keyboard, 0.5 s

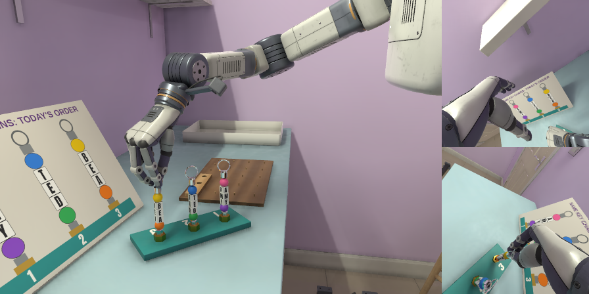R -126 222 602, 0 100 0, -65 0 -76, 0, tips 14 43 123, 25 49 125, 6 51 125, -10 40 58, -21 40 52. L -215 -131 642, 0 100 0, 98 0 -21, 96, tips 15 12 123, 21 -106 124, 4 -106 125, -13 -107 122, -28 -104 102. Camera 364, 0 26 97, 100 2 0

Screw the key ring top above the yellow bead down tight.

R> a1 w1 e50 thumb -1 -4 2 index 0 2 0 middle 1 2 1 ring 0 2 0 little 0 1 -1
